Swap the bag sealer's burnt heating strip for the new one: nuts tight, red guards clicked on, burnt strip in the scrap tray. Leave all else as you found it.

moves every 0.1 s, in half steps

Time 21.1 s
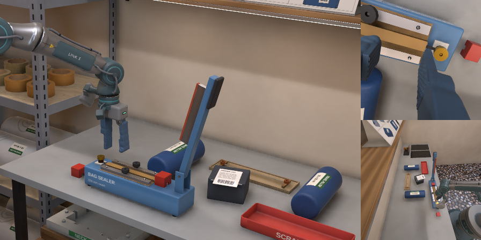C520 R456680668499600502416498554051e379579623

R601488433
R599492433498498500500
R599494433
R599500433
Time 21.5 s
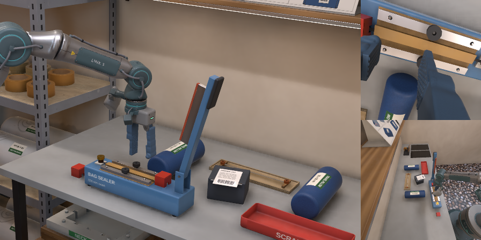C520 R478679655498600502415498553051e392585621

R593506437
R580516446
R555524462498500498500
R530528478
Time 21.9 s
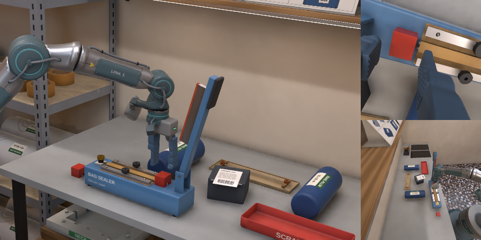C520 R493684645498600501415498553051e405594619

R509518491
R500504498
hold
hold
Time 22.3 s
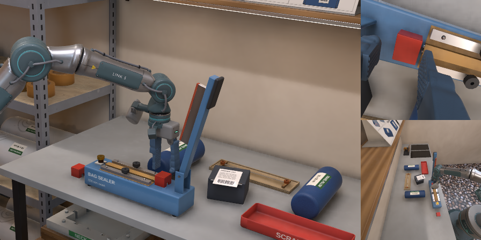C520 R494685645499600501415499553051e406595619

R496510500
R496520498498500500500
R498526498
R500524498
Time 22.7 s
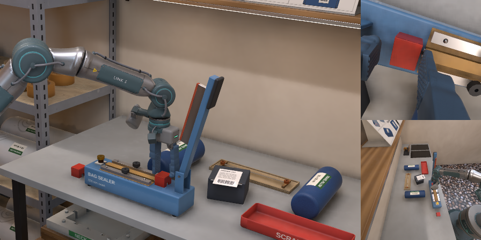C520 R494690645499600500415499553051e407596620

R500524496
R500522496500500498460
R498514498500500498460
R498504500500500500460
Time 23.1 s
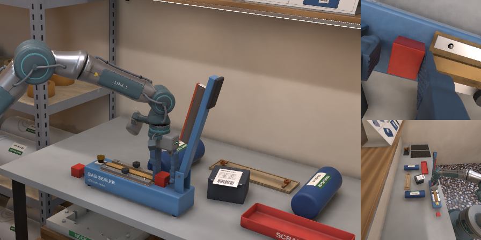C520 R494694644500600500415500553044e408597620

hold
R498496500500500500464
hold
hold
hold
